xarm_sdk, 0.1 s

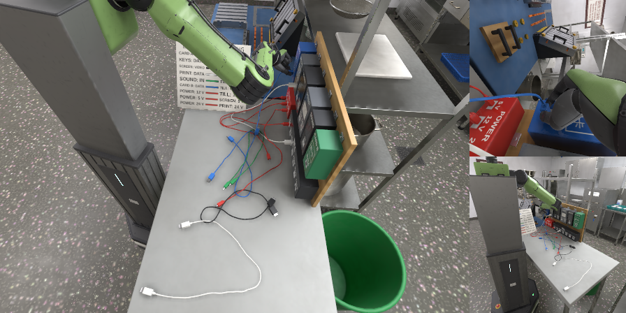R 464 -519 1025, 23 -70 -68, 96 26 6, 0, tips 17 39 123, 16 62 126, 7 45 63, -10 43 55. Base. Camera -503 -574 1628, 58 18 -79, 32 -95 2
arm.set_servo_cartesian([464.5, -518.9, 1025.1, 174.8, 46.9, 101.2])
arm.set_gripper_position(2)
arm.move_thumb(16.7, 38.5, 122.7)
arm.move_index(16.0, 62.5, 125.9)
arm.move_middle(6.8, 45.1, 62.9)
arm.move_ring(-9.8, 43.2, 55.2)
base.move(0.0, 0.0, 0.0)

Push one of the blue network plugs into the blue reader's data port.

arm.set_servo_cartesian([463.1, -524.8, 1024.4, 175.5, 47.2, 101.0])
arm.set_gripper_position(0)
arm.move_thumb(19.8, 69.5, 106.4)
arm.move_index(23.3, 23.7, 105.6)
arm.move_middle(6.7, 45.0, 62.9)
arm.move_ring(-9.9, 43.2, 55.1)
